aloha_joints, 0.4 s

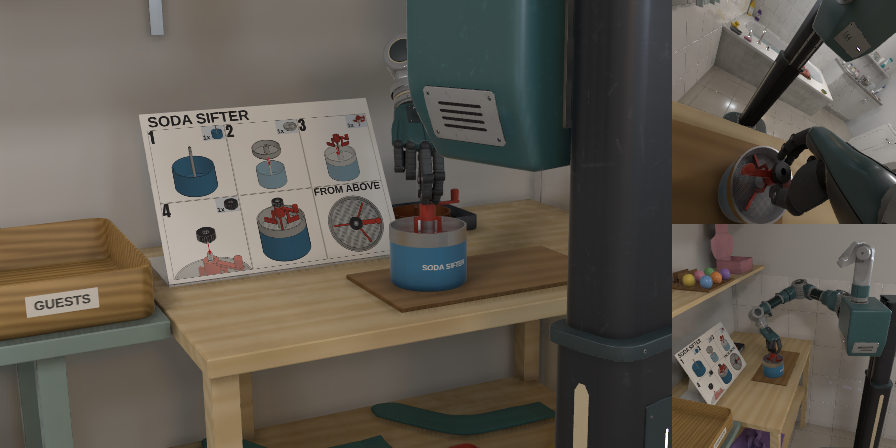R joints 95 55 -111 96 127 -85 -113, 425 -204 151, 0 1 -100, -83 55 1, 35, tips 14 22 124, 23 72 125, 6 71 125, -10 40 66, -22 39 60. Torso joints 730. Base. Camera -696 827 466, 77 -59 -23, -61 -79 -3
[1.658, 0.955, -1.937, 1.674, 2.216, -1.487, -1.978, 0.36, 0.014, 0.022, 0.124, 0.023, 0.072, 0.125, 0.006, 0.071, 0.125, -0.010, 0.040, 0.066, -0.022, 0.039, 0.060, 0.730, 0.000, 0.000, 0.000]

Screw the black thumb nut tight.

[1.681, 0.754, -1.966, 1.721, 1.942, -1.794, -2.593, 0.35, 0.015, 0.024, 0.124, 0.023, 0.072, 0.125, 0.006, 0.069, 0.125, -0.010, 0.040, 0.066, -0.021, 0.039, 0.059, 0.730, 0.000, 0.000, 0.000]
